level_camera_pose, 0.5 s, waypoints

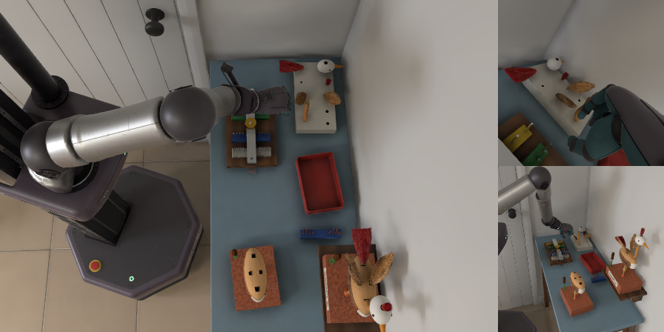R 80 1261 593, 20 98 8, 92 -21 32, 17, tips 15 24 124, 15 70 125, 7 43 74, -10 41 66, -22 39 59. Base. Camera 2178, 0 95 31, 100 0 0
R520815398520598508592479532017t500500500i500500500m500500500r500500500l500500500 B500500500

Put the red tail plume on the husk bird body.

R527818418538593497556480580017t501499500m499500500
